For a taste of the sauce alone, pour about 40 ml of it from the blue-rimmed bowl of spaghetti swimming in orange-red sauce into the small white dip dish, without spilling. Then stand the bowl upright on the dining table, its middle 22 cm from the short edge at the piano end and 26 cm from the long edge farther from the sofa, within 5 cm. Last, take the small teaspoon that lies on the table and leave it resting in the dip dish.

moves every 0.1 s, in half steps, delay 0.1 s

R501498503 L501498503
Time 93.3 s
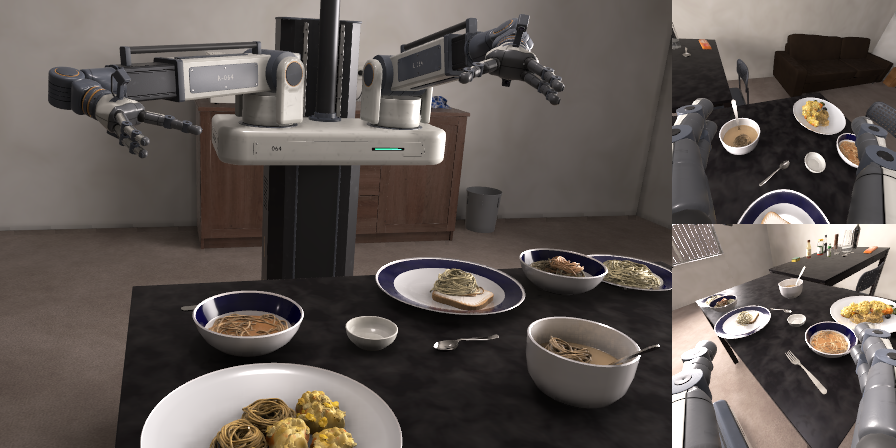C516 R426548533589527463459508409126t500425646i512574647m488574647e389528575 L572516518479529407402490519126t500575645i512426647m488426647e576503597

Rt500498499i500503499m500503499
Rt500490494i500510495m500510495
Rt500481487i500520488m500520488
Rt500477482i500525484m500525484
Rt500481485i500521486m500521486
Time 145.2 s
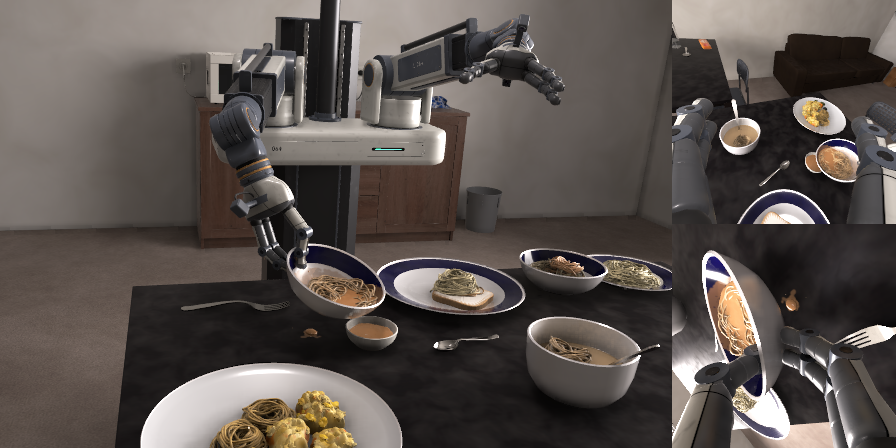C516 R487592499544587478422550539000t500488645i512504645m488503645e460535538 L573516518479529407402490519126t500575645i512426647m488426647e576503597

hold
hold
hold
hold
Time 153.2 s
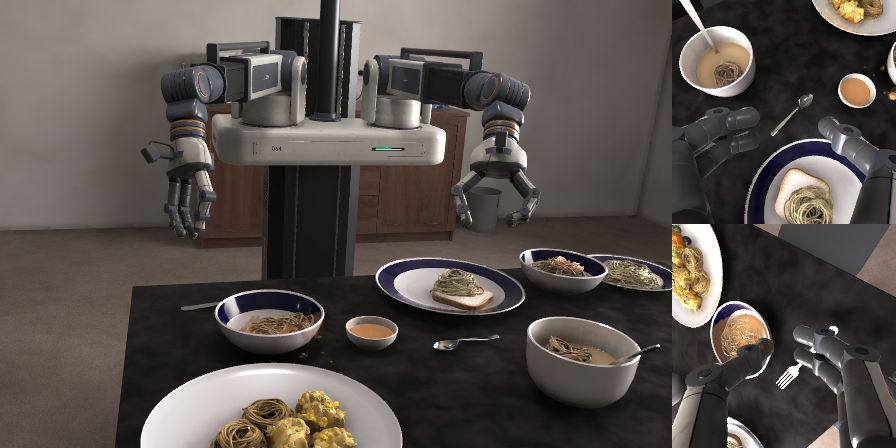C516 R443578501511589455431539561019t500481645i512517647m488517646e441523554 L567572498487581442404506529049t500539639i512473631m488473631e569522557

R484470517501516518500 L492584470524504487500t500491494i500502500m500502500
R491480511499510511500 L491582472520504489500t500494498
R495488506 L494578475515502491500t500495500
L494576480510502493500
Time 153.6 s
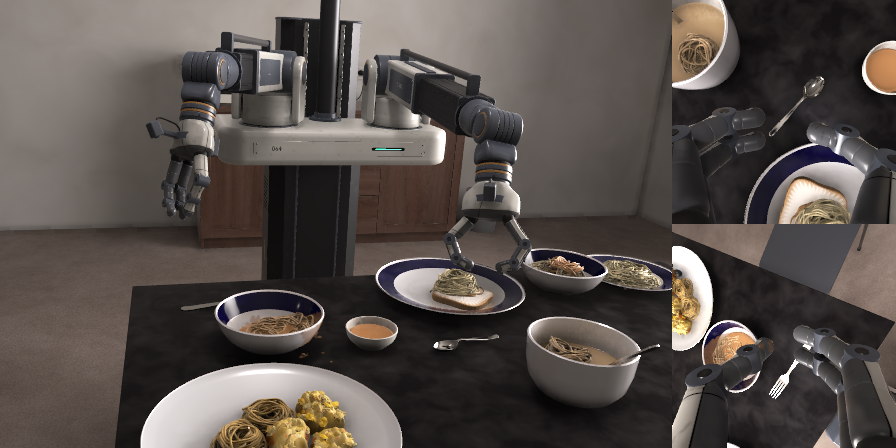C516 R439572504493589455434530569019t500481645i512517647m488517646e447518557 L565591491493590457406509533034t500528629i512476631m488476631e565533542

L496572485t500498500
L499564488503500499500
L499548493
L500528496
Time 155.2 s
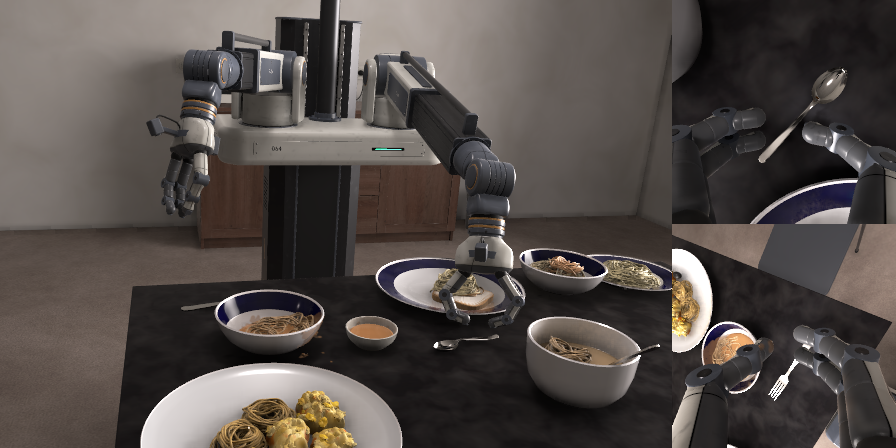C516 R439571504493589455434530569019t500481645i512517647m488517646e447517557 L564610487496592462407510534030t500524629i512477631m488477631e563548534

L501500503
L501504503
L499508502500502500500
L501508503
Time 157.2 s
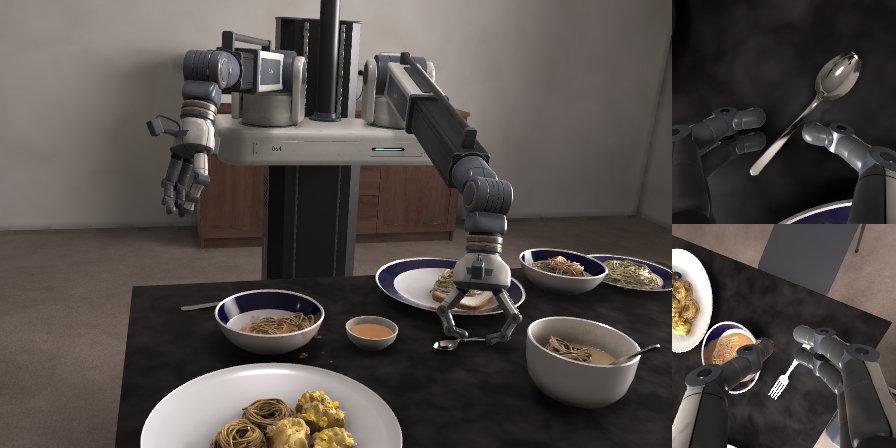C516 R439571504493589455434530569019t500481645i512517647m488517646e447517557 L564618487495592462407510536030t500524629i512477631m488477630e563555534

hold
Li500501500m500501500
Lt500496500i500505500m500505500
hold
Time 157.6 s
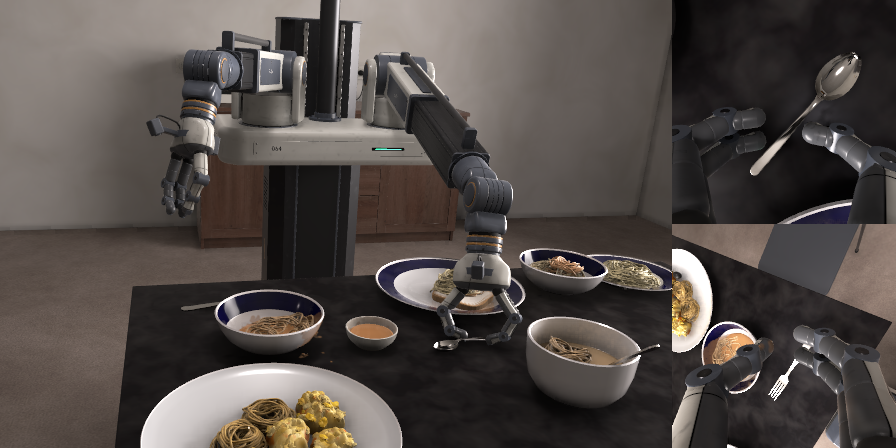C516 R439571504493589455434530569019t500481645i512517647m488517646e447517557 L564618487495592462407510536030t500524629i512477631m488477630e563555534

Lt500496500i500505500m500505500
Lt500497500i500505500m500505500
Lt500497500i500505500m500505500
Lt500497500i500505500m500505500
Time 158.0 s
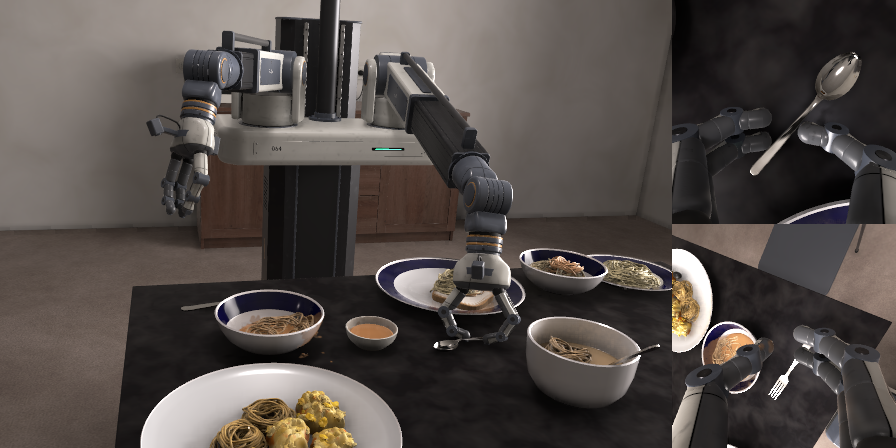C516 R439571504493589455434530569019t500481645i512517647m488517646e447517557 L564618487495592462407510536021t500520629i512482631m488482630e563555534

Lt500497500i500505500m500505500
Lt500496500i500505500m500505500
Lt500501500i500505500m500500501
Li500505500
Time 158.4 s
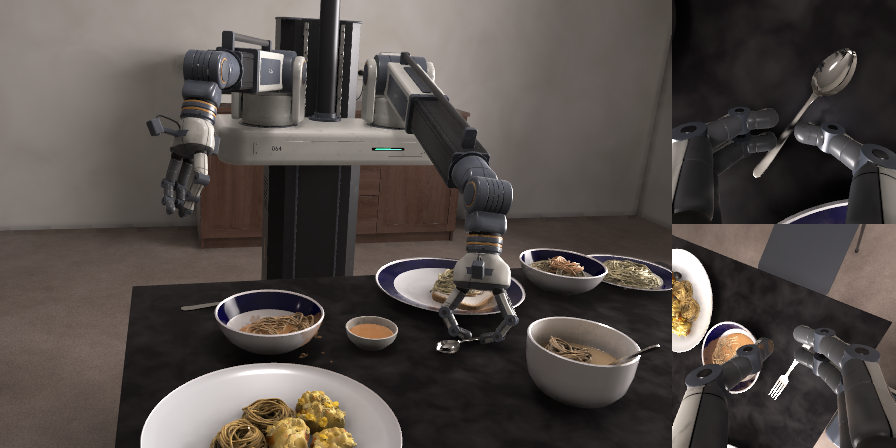C516 R439571504493589455434530569019t500481645i512517647m488517646e447517557 L564618487495592462407510536012t500517630i512488631m488487630e563555534

Li500505500m500498500
Li500505500
Lt500497499i500501499m500502500
Lt500494498i500501498m500504499
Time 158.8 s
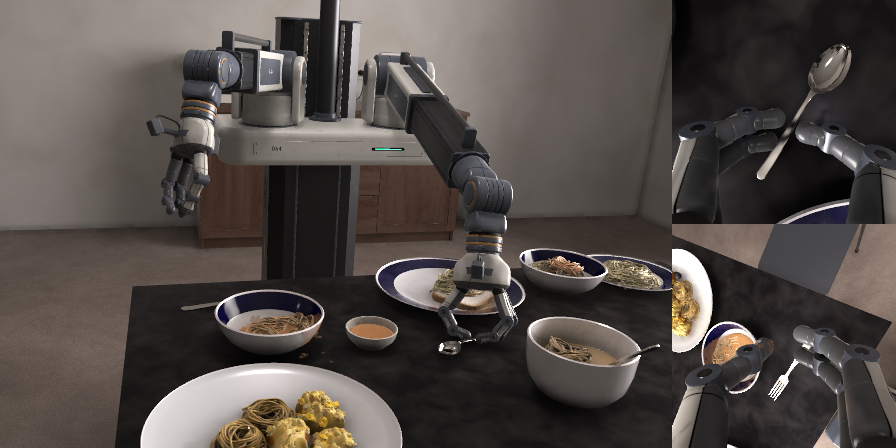C516 R439571504493589455434530569019t500481645i512517647m488517646e447517557 L564618487495592462407510536011t500519630i512493631m488487630e563555534

Lt500492497i500502497m500506498
Lt500495498i500501499m500504499
Lt500498500
hold
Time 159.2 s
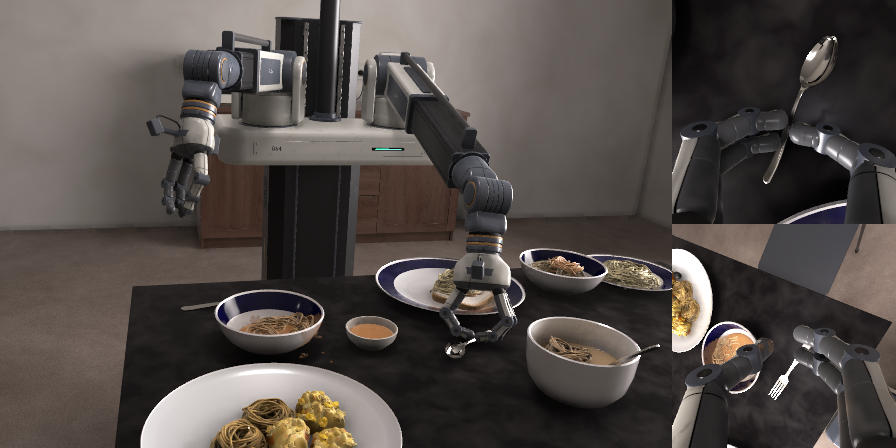C516 R439571504493589455434530569019t500481645i512517647m488517646e447517557 L564618487495592462407510536003t500513627i512495628m488490629e563555534

Li500501501m500502500
Lt500499501
Lt500499500m500503499
Lt500498500i500501500
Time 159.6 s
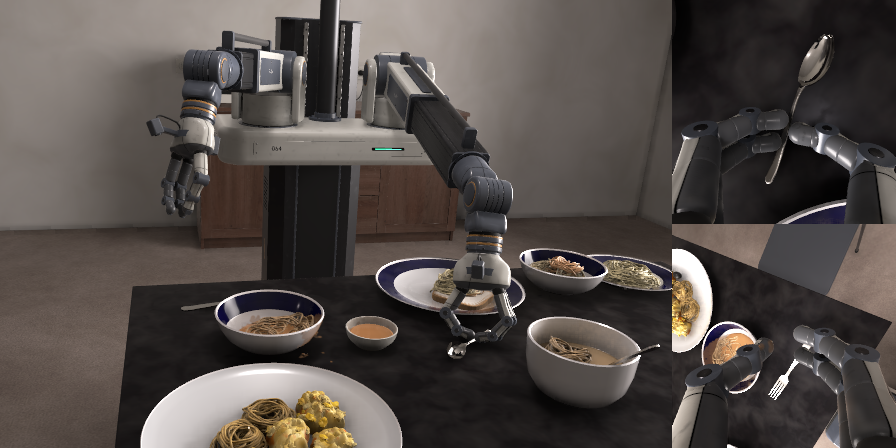C516 R439571504493589455434530569019t500481645i512517647m488517646e447517557 L564618487495592462407510536002t500513628i512496629m488491630e563555534

Li500501500
Lm500503499
Li500502499m500504499
hold
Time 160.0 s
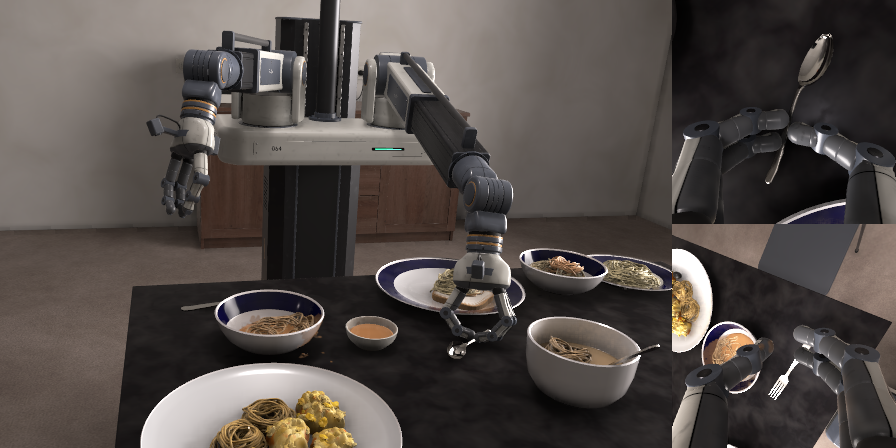C516 R439571504493589455434530569019t500481645i512517647m488517646e447517557 L564618487495592462407510536001t500512628i512496630m488491630e563555534

hold
L499494502
L498488504
L498482504
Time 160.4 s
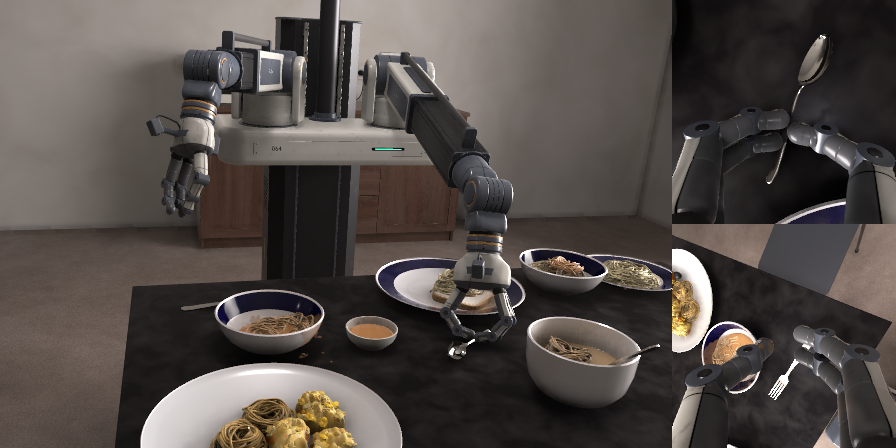C516 R439571504493589455434530569019t500481645i512517647m488517646e447517557 L564618487495592462407510536001t500512628i512496630m488492630e563555534

L498476504t500498499i500502499
L498472504t500497499m500502500
L496470505t500497499i500502500m500502500
L496468505t500496499i500502500
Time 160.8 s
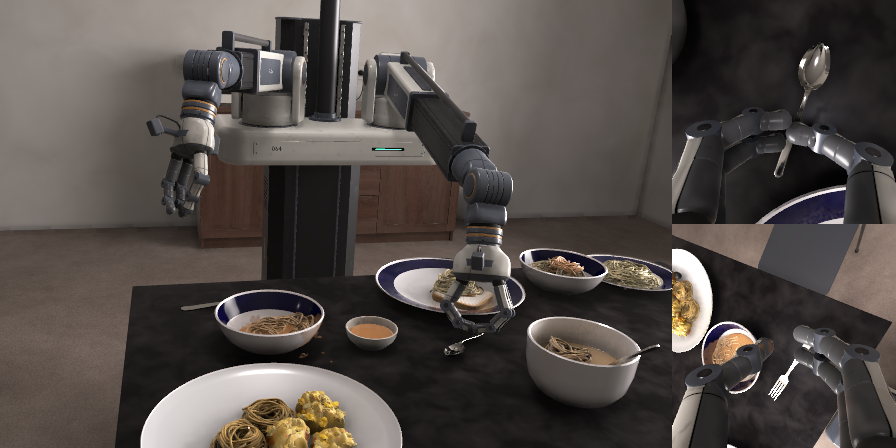C516 R439571504493589455434530569019t500481645i512517647m488517646e447517557 L564614488495592462407510536000t500510628i512498629m488495629e563551535

Li500502499m500502499
L499490502t500496499i500502499m500503499
Lt500496498i500503498
Li500502499
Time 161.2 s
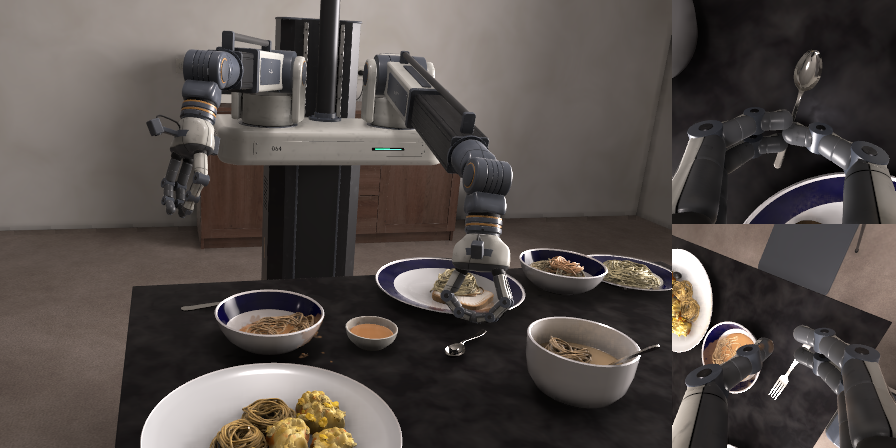C516 R439571504493589455434530569019t500481645i512517647m488517646e447517557 L563610488495592462407510536000t500507627i512499629m488497629e562548536

L501498503t500501501i500499501m500499501
hold
L499498502
L496500498499502497500t500503501i500496501m500496501
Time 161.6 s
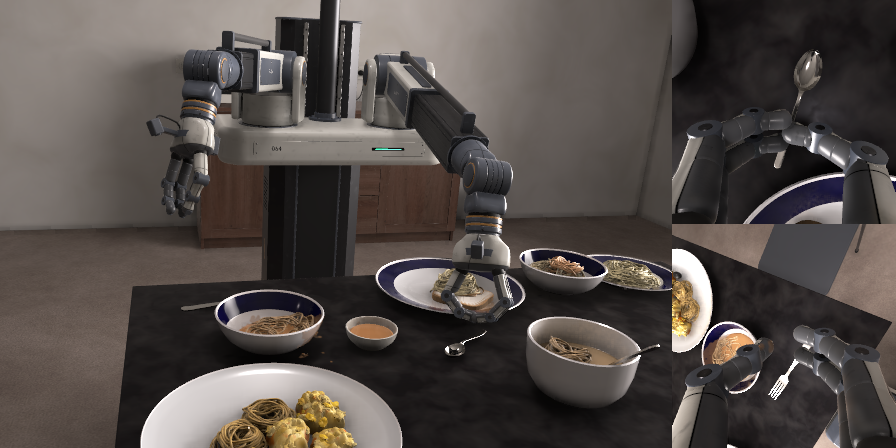C516 R439571504493589455434530569019t500481645i512517647m488517646e447517557 L563610488495592462407510536000t500508628i512498630m488497629e562548536

L494502495500504496500t500508501i500489501m500490501
L490506493499504493500t500512502i500484501m500486501
L490508493500506491500t500510501m500488500
L490510493500506491500m500492500
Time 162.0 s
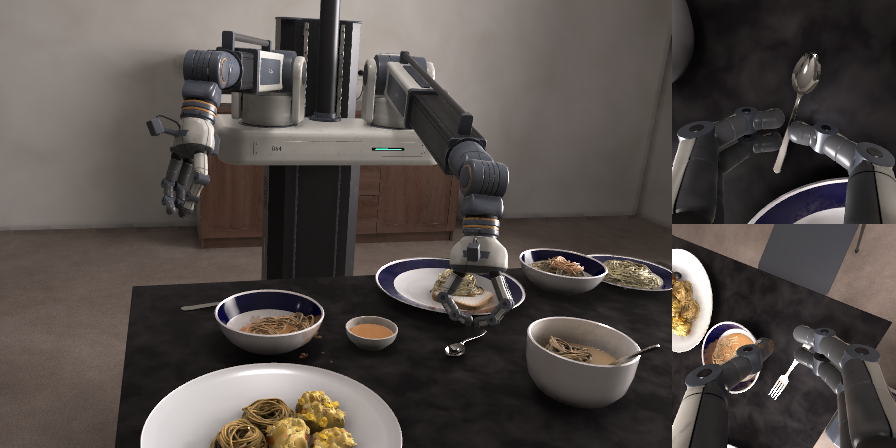C516 R439571504493589455434530569019t500481645i512517647m488517646e447517557 L562611487497592461408513538008t500514629i512490631m488489630e560549535

L492510494501504494500
L493512497500502496500
L496512498499502497500
L500514500
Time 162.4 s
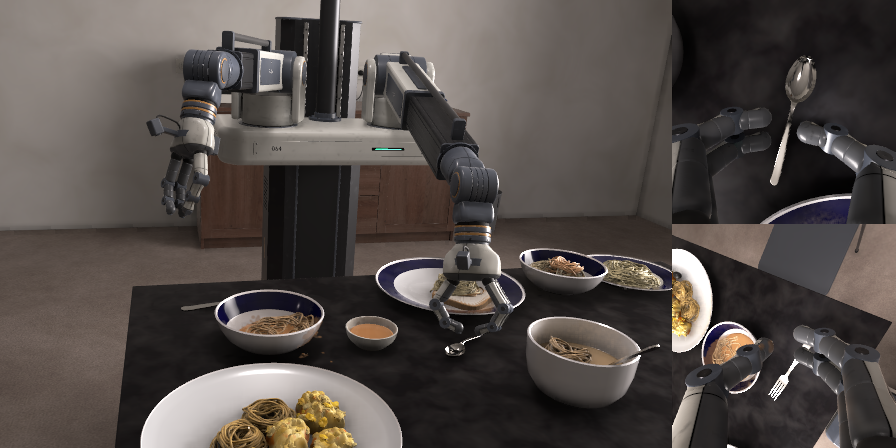C516 R439571504493589455434530569019t500481645i512517647m488517646e447517557 L560614485500592462410517541022t500520630i512481631m488481631e557552533

L500512500
L499510502
L499508502
L501504503
